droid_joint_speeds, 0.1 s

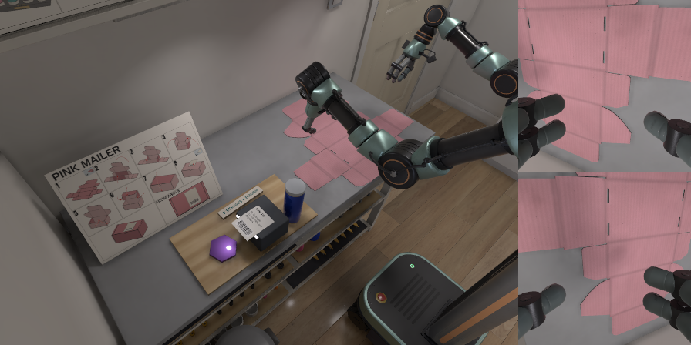R joints 31 9 78 34 -104 -85, 586 -203 193, 7 42 -90, -3 91 42, 61, tips 0 -40 139, 12 39 140, -12 39 140. L joints 31 8 78 33 -104 -85, 587 195 195, 7 -42 -90, 3 91 -42, 62, tips 0 40 139, 12 -39 140, -12 -39 140. Torso joints 857. Base. Camera 74 888 913, 50 -42 -76, -63 -77 0

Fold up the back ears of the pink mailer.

[0.00, 0.01, 0.01, 0.02, -0.01, 0.01, 0.51, 0.000, 0.000, 0.000, 0.000, 0.000, 0.000, 0.000, 0.000, 0.000, 0.00, 0.00, 0.00, 0.00, 0.00, 0.00, 0.50, 0.000, 0.000, 0.000, 0.000, 0.000, 0.000, 0.000, 0.000, 0.000, -0.089, 0.000, 0.000, 0.00]
